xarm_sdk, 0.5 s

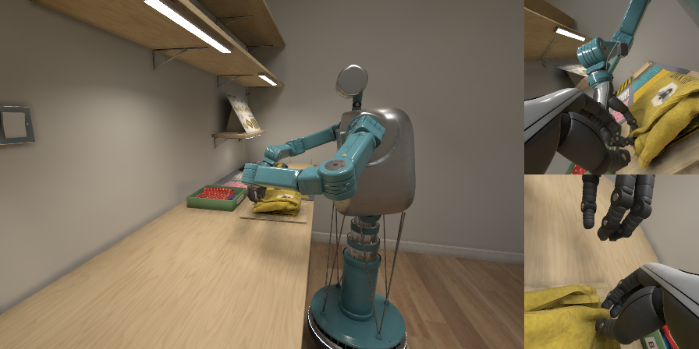R 488 111 850, -6 -6 -100, 73 68 -8, 13, tips 16 33 124, 21 61 125, 4 61 125. L 462 215 913, 9 -49 -87, -15 85 -50, 27, tips 16 -26 124, 21 -68 125, 4 -68 125. Base. Camera 245 1210 1220, 20 -96 -22, -98 -20 1
right.set_servo_cartesian([487.6, 111.1, 850.2, -175.3, 0.0, 132.8])
right.set_gripper_position(116)
right.move_thumb(15.8, 33.3, 124.2)
right.move_index(21.0, 61.3, 125.3)
right.move_middle(4.1, 61.4, 125.0)
left.set_servo_cartesian([461.6, 214.7, 912.5, -149.9, 0.2, -169.8])
left.set_gripper_position(239)
left.move_thumb(15.5, -25.8, 124.1)
left.move_index(21.3, -67.6, 125.3)
left.move_middle(4.3, -68.0, 125.4)
base.move(0.0, 0.0, 0.0)

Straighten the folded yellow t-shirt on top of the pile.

right.set_servo_cartesian([485.5, 109.1, 850.4, -175.3, 0.0, 132.8])
right.set_gripper_position(0)
right.move_thumb(16.4, 47.8, 120.2)
right.move_index(21.0, 50.9, 122.4)
right.move_middle(4.1, 54.5, 123.1)
left.set_servo_cartesian([461.6, 214.7, 912.4, -149.9, 0.2, -169.8])
left.set_gripper_position(237)
left.move_thumb(15.4, -25.7, 124.1)
left.move_index(21.3, -67.7, 125.6)
left.move_middle(4.3, -67.9, 125.5)
